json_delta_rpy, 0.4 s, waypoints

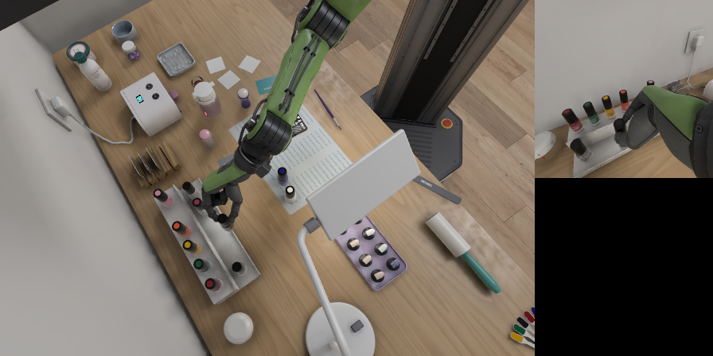R 616 -513 116, 64 8 -76, 11 -99 -1, 9, tips 15 29 124, 15 62 125, 7 44 63, -10 42 56. Camera 763 -325 842, -33 -14 -93, -19 98 -8

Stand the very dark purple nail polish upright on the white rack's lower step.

{"arm": {"position": {"x": 29.2, "y": -7.1, "z": -23.1}, "rotation": {"roll": -0.2, "pitch": -3.9, "yaw": 3.5}, "grip": 0.00, "thumb": {"thumb_x": 1.0, "thumb_y": 13.2, "thumb_z": -3.9}, "index": {"index_x": 1.9, "index_y": -13.5, "index_z": -4.7}, "middle": {"middle_x": -0.1, "middle_y": 0.0, "middle_z": -0.1}, "ring": {"ring_x": 0.0, "ring_y": -0.8, "ring_z": 0.7}}}
